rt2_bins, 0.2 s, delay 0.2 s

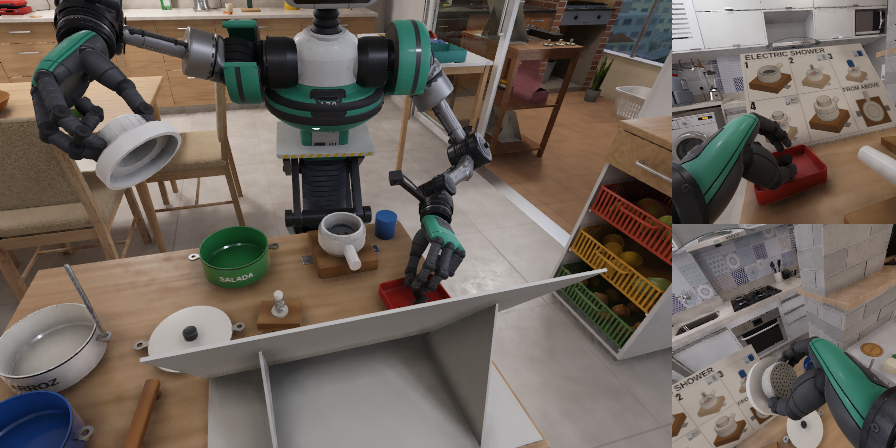R 638 -277 345, 46 62 -64, 80 -60 -1, 50, tips 14 14 124, 24 79 125, 6 80 125, -10 43 56, -22 42 51. L 599 108 44, 55 -49 -68, -83 -19 -53, 26, tips 15 -26 124, 23 -67 125, 6 -68 125, -10 -41 61, -22 -40 55. Base. Camera 1049 -89 508, -80 10 -59, 11 99 2

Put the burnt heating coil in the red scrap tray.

0 128 128 128 128 128 128 160 128 128 128 128 128 128 128 128 128 128 128 128 128 128 128 126 130 140 128 128 128 184 128 128 128 128 127 128 128 128 128 128 128 128 128 128 128 128 128 128
